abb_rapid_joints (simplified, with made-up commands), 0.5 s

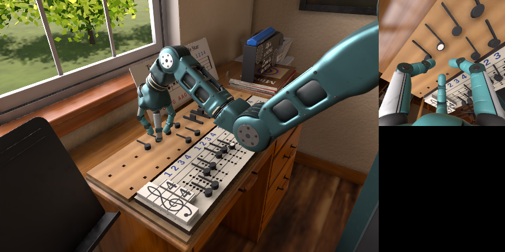R joints 49 32 90 13 -84 163, 438 -371 83, 0 0 -100, -88 48 1, 33, tips 0 -24 152, 22 13 153, -22 13 152. Torso joints 635. Base. Camera 432 315 528, -11 -84 -53, -99 15 -3
MoveAbsJ [48.7,31.5,90.1,12.8,-83.9,162.8], v10, fine, tool0;
g_MoveTo 33.5;
Set_thumb [0.0,-24.4,152.1];
Set_index [22.0,12.7,152.6];
Set_middle [-22.0,12.7,151.9];
Set_torso [634.9];
Set_base [0.0,0.0,0.0];

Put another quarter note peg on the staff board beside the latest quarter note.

MoveAbsJ [45.2,34.3,79.4,11.0,-75.1,164.2], v100, fine, tool0;
g_MoveTo 33.8;
Set_thumb [0.0,-23.9,152.1];
Set_index [21.9,12.6,152.6];
Set_middle [-22.1,12.9,151.9];
